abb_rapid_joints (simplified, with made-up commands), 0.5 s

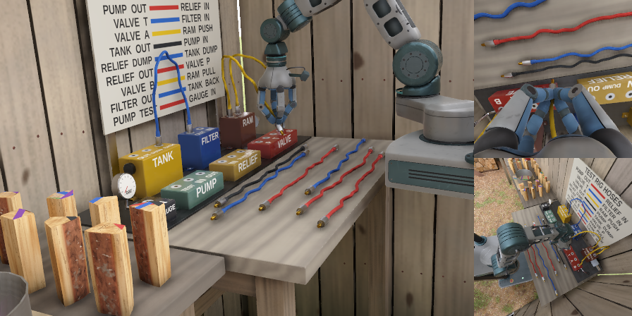R joints 39 -51 23 100 3 55 -37, 588 -32 135, 4 -3 -100, 69 72 1, 4, tips 0 -8 156, 9 0 157, 0 15 156, -18 0 156. Torso joints 583. Base. Camera -335 1281 445, 62 -74 -26, -78 -63 -7
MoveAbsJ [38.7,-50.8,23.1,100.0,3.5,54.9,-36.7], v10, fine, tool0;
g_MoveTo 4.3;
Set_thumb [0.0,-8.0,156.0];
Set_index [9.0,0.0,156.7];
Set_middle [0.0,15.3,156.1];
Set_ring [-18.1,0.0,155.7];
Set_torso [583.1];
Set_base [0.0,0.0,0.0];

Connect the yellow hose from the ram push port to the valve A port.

MoveAbsJ [45.9,-49.9,19.1,103.3,8.1,37.7,-41.9], v300, fine, tool0;
g_MoveTo 0.0;
Set_thumb [0.0,10.3,143.6];
Set_index [-20.3,0.0,135.3];
Set_middle [0.0,-12.0,137.7];
Set_ring [9.2,0.0,138.3];
